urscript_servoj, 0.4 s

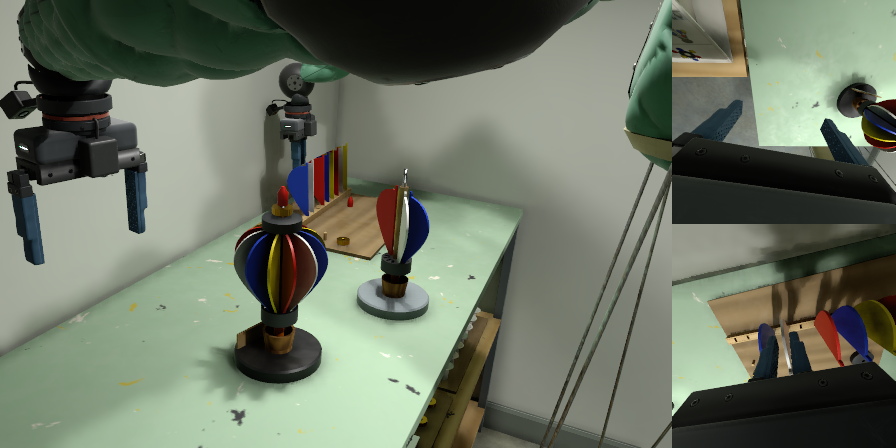R joints 84 21 -120 57 104 -64 20, 958 -182 147, -7 -2 -100, 25 -97 0, 17. L joints -4 81 -8 111 77 -82 22, 579 624 291, -1 0 -100, 0 -100 0, 110. Torso joints 930. Base. Camera 14 948 547, 55 -76 -35, -80 -60 6
servoj([1.4596, 0.3591, -2.0857, 1.0005, 1.8218, -1.1087, 0.3408]) # right
rq_move(216) # right
servoj([-0.0764, 1.4122, -0.1419, 1.9431, 1.3405, -1.4235, 0.3904]) # left
rq_move(0) # left
set_torso([0.930])
set_base([0.000, 0.000, 0.0000])

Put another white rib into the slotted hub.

servoj([1.4373, 0.3463, -2.0973, 0.9755, 1.8261, -1.0854, 0.3315]) # right
servoj([-0.0778, 1.4119, -0.1421, 1.9436, 1.3394, -1.4220, 0.3905]) # left
set_torso([0.931])
set_base([0.000, 0.000, 0.0004])
